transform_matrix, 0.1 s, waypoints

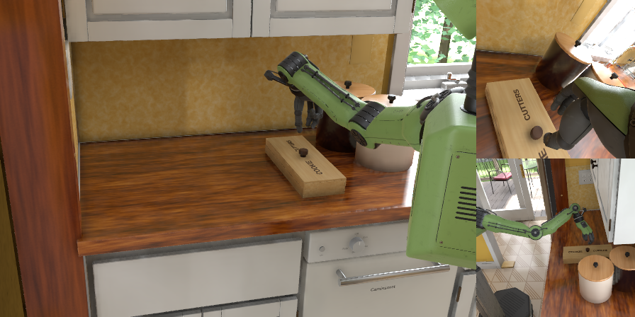R 435 -695 148, 0 0 -100, -38 -93 0, 42, tips 15 18 124, 24 75 125, 6 75 125, -10 40 66. Base. Camera 163 869 710, 27 -88 -39, -95 -30 2
matrix: 0.926 -0.377 -0.003 0.435 -0.377 -0.926 0.000 -0.695 -0.003 0.001 -1.000 0.148; gripper: 0.042; thumb: 0.015 0.018 0.124; index: 0.024 0.075 0.125; middle: 0.006 0.075 0.125; ring: -0.010 0.040 0.066
base: 0.000 0.000 0.000

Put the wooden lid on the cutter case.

done
